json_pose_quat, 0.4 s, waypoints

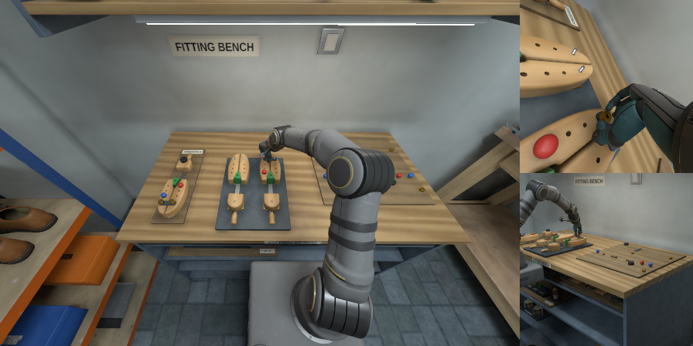R 586 136 60, -1 -3 -100, 89 45 -2, 12, tips 14 22 91, 14 57 92, 6 36 60. Base. Head 0 49. Camera 17 159 623, 65 0 -76, 0 -100 0
{"arm": {"position": [0.586, 0.136, 0.060], "rotation": [0.001, 0.523, 0.852, -0.014], "gripper": 0.012, "thumb": [0.014, 0.022, 0.091], "index": [0.014, 0.057, 0.092], "middle": [0.006, 0.036, 0.060]}, "base": [0.000, 0.000, 0.000], "head": [0.001, 0.862]}

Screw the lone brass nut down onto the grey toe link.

{"arm": {"position": [0.589, 0.136, 0.061], "rotation": [-0.002, 0.180, 0.984, -0.002], "middle": [0.005, 0.037, 0.062]}}
